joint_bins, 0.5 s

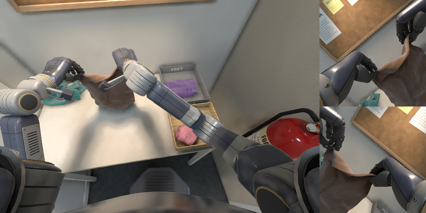R joints -12 45 -45 94 -7 -65 38, 536 165 1131, 50 27 -82, 73 38 57, 0, tips 16 43 125, 21 57 126, 4 52 127, -13 47 121, -27 49 110. L joints -91 -35 116 122 48 -59 -5, 494 325 1132, 57 -6 -82, -81 8 -58, 1, tips 14 -36 125, 22 -53 126, 4 -52 127, -13 -47 122, -27 -48 109. Torso joints 661. Base. Head 0 58. Camera 102 2 1508, 53 0 -85, 0 -100 0

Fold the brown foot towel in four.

131 143 128 114 131 150 130 0 128 128 128 128 128 128 128 128 128 128 128 128 128 128 128 122 104 127 119 128 155 149 0 128 128 128 128 128 128 128 128 128 128 128 128 128 128 128 127 128 128 128 128 128
